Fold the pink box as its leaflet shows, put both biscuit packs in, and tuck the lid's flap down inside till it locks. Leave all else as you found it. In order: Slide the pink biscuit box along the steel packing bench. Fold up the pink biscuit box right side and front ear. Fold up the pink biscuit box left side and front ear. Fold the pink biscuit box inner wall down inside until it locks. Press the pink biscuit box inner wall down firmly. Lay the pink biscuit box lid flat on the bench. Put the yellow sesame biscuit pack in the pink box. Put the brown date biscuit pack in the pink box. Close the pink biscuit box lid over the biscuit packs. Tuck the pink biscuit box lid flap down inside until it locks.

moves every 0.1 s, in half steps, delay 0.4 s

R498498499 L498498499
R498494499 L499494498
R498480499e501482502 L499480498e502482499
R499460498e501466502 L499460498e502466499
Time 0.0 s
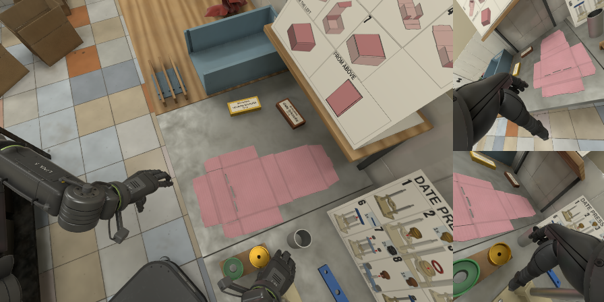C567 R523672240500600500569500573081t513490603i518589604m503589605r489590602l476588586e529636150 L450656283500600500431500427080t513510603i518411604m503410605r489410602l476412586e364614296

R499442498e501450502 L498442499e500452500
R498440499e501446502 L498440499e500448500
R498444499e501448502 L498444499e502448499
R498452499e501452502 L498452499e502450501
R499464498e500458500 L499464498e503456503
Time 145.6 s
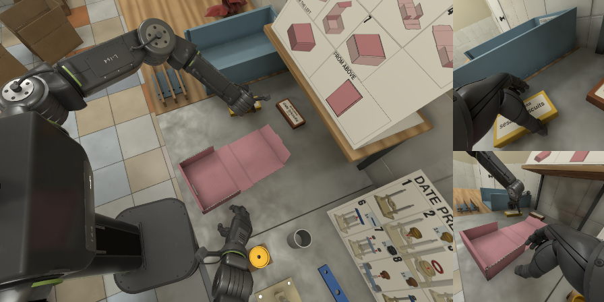C567 R496677272464583543561486578044t513511605i518568606m504567605r490568602l477570592e478621167 L519700385532594512525503403078t513506605i518415605m503416605r489416602l477415587e450617373

hold
Lt500495500i500506500m500506500r500505500l500501501
Lt500489500i500511500m500511500r500510500l500505503
Lt500489500i500512500m500512500r500511500
Lt500490500i500511500m500512500r500511500l500509504
Lt500489500i500511500m500511500r500511500l500510502
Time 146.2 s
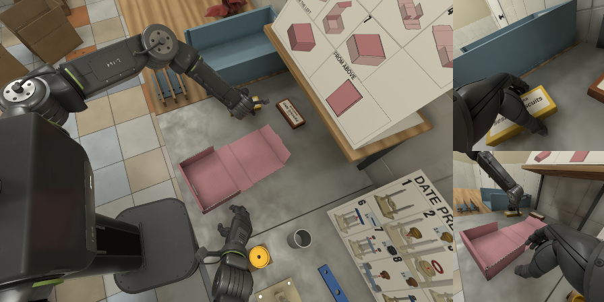C567 R496676272464583543561486578044t513511605i518568606m504567605r490568602l477570592e478621167 L518702385532594512525503403078t513506605i518415605m503416605r489416602l477415587e451618372

Lt500496500i500502500m500501500r500506500l500510502
Lt501482498i500507499m500502499
Lt502467493i500513498m500505498r500503499
Lt502461490i499518497m500509498r500504499l500501500
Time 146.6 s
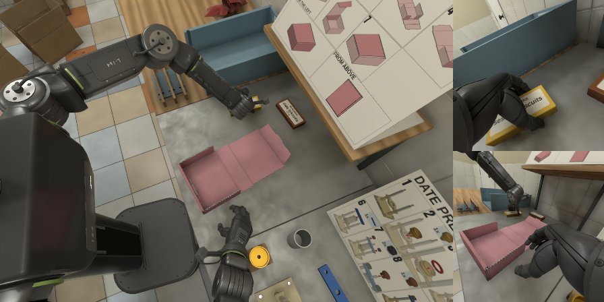C567 R496676272464583543561486578044t513511605i518568606m504567605r490568602l477570592e478621167 L518702385532594512525504403055t513495605i518428605m503428605r490427602l477421590e451618372

Lt501464491r500505499
L498496499t501462489i499523496m500513498
Li500523496l500502500
hold
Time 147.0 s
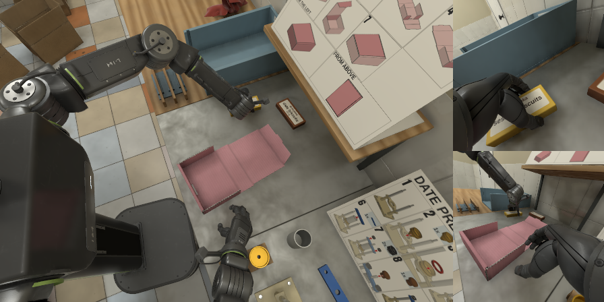C567 R496676272464583543561486578044t513511605i518568606m504567605r490568602l477570592e478621167 L518702385532594512525504403049t514492605i518430605m503430605r489430602l477430592e451618372

hold
L498490501
L498480501
L498458501
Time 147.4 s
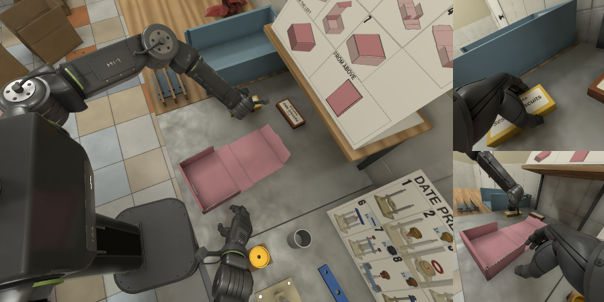C567 R496676272464583543561486578044t513511605i518568606m504567605r490568602l477570592e478621167 L518702385532594512525504403049t514491605i517430605m503430605r489431602l477431592e451618372

L498434499
L495418497t500462489r501506500l500502500
L493414489500504500500e483448521
L489424480500510500500e484452519
L485438465500518500500e482458517
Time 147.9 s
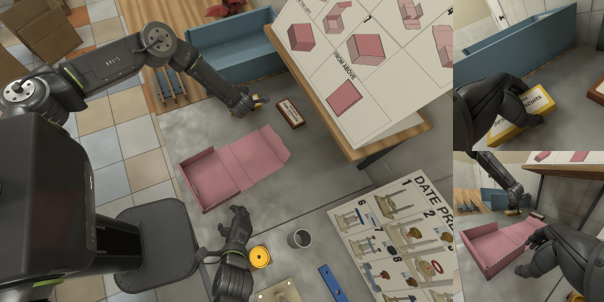C567 R496676272464583543561486578044t513511605i518568606m504567605r490568602l477570592e478621167 L519699385532594512525504403049t514491605i517430605m503430605r489431602l477431592e450616373

L478456448500526500500e483466515
L473476430500532500500t499462489m501512498l501502500
L468488417500538500500
L465498408500542500500
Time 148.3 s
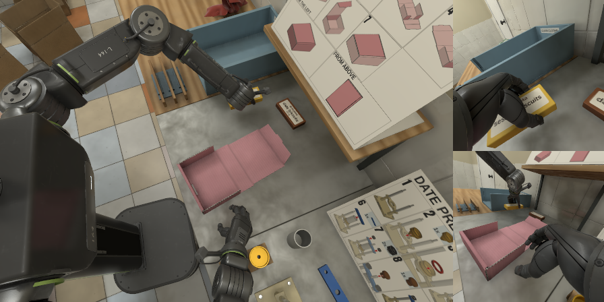C567 R496676272464583543561486578044t513511605i518568606m504567605r490568602l477570592e478621167 L518685383533594511522504402049t514492605i517430605m503430605r489431602l477432592e446606378

L463500406498546501500
L462504404499546502500e498492501
L462504404499548502500e501494498
L464504404500546500500e507496494
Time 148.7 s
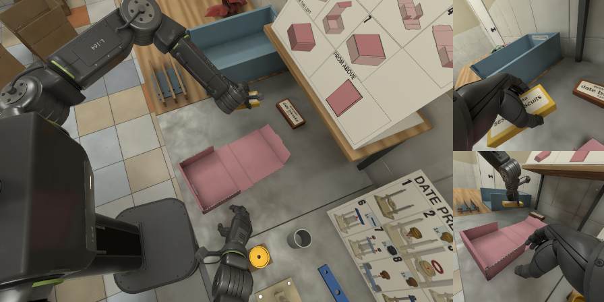C567 R496677272464583543561486578044t513511605i518568606m504567605r490568602l477570592e478621167 L514681374534594506506504400049t514492605i517430605m503430605r489431603l477432592e444603379

L464502404500546500500e510498491
L464502402500546500500e512500491
L464502404498546501500e512500491
L464502404498548501500e517498485
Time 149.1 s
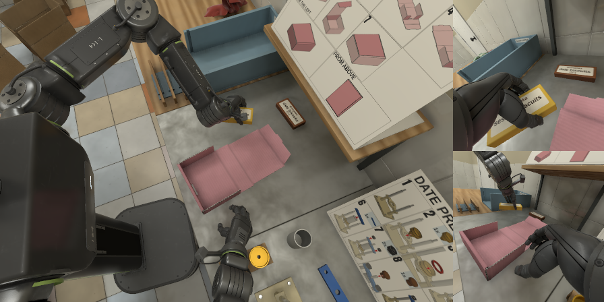C567 R496677272464583543561486578044t513511605i518568606m504567605r490568602l477570592e478621167 L508681358534594497480504402049t513492605i517430605m503430605r489431603l477431592e442602380

L464502404498548501500t499462488l500503500
L464502404500546500500
L464504404500546500500
L465502406500546500500e528506472
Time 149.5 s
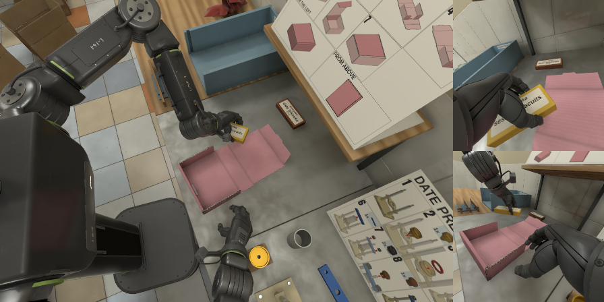C567 R496677272464583543561486578044t513511605i518568606m504567605r490568602l477570592e478621167 L503682341533594488455504411049t513492605i517430605m503430605r489431603l477432592e444602379

L465502406500546500500e530500472
L465502406498546501500t500462489i500520496e532500465
L469502421499538502500e526500473
L479500452499524502500
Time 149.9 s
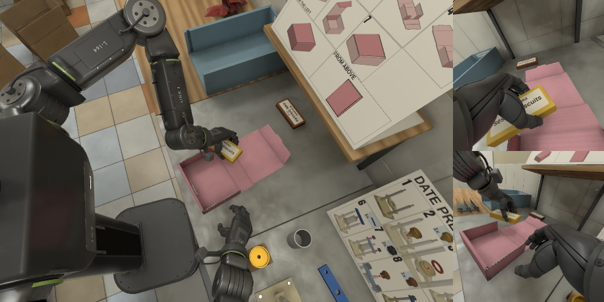C567 R496676272464583543561486578044t513511605i518568606m504567605r490568602l477570592e478621167 L496682323527594479430504429049t512492604i517431605m503431605r489431603l477432591e449603375

hold
L497498497t501463491i500519497m501511498
hold
hold
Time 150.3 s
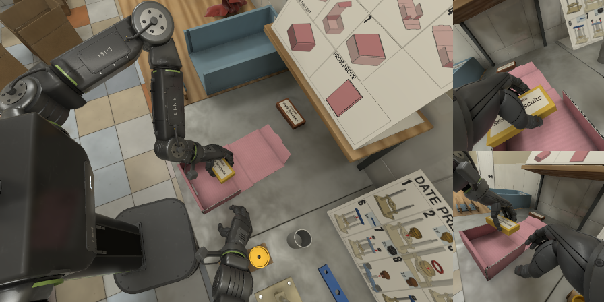C567 R496676272464583543561486578044t513511605i518568606m504567605r490568602l477570592e478621167 L491683309522594473416504446049t512493604i517431605m503431605r489431603l477432591e453603371

Lt501464491i500518497m500510498r500505499
Ll500503501
hold
Lt501463491
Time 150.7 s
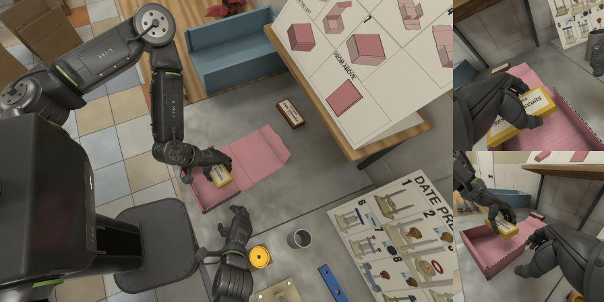C567 R496676272464583543561486578044t513511605i518568606m504567605r490568602l477570592e478621167 L490683306520594472413503450049t512493604i518431605m504431605r490431603l477432591e453603370

Ll500501500
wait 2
L498524501e496538507
L498548501e492562510
L497568503e487588507
L497570503t502463490e486584504
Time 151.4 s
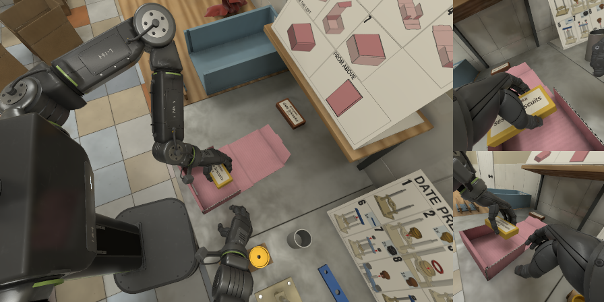C567 R496676272464583543561486578044t513511605i518568606m504567605r490568602l477570592e478621167 L490683306520594472414503450049t512493604i518431605m503431605r489431602l477431592e453603370

L497564503e485574504
L496552501e483564505
L496538501t503462490i500519497m500511498l499502500e486548502
L498528501
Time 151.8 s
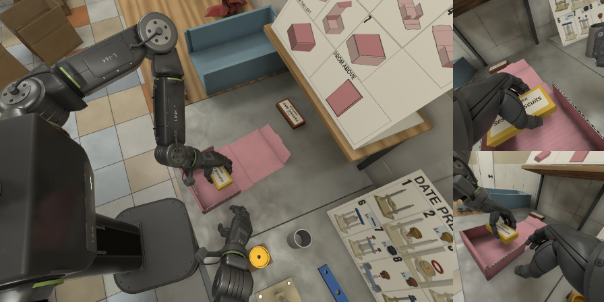C567 R496676272464583543561486578044t513511605i518568606m504567605r490568602l477570592e478621167 L491689306519594472413503450049t512493604i518431605m503431605r489431602l477431592e453611371

L498518501
L498508501l500503500
hold
hold
